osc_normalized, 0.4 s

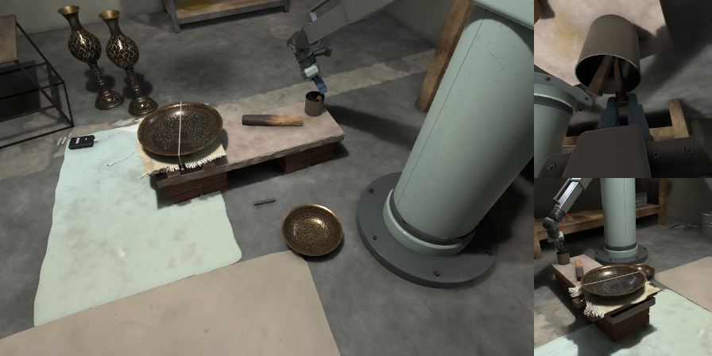R 116 -598 268, -43 33 -84, -43 -89 -14, 17. Camera 777 411 1036, -25 -62 -74, -92 39 -2

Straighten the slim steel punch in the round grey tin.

[0.011, -0.027, 0.030, 0.140, 0.203, -0.175, 0.99]
